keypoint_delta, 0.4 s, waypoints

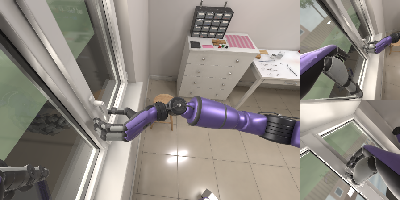R -209 558 333, -94 -3 34, -34 14 -93, 39, tips 26 55 215, 37 121 219, 7 120 219, -22 119 213, -48 124 191. L -170 314 -28, 0 100 -1, 64 0 -77, 168, tips 26 18 216, 37 -182 218, 7 -183 219, -22 -184 213, -49 -181 180. Camera 1850, 0 79 62, 100 0 0

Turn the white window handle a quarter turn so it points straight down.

R508500509499500496502499505t499505497i500504500m500503500r500506500l499505500 L500500498501500501501499501
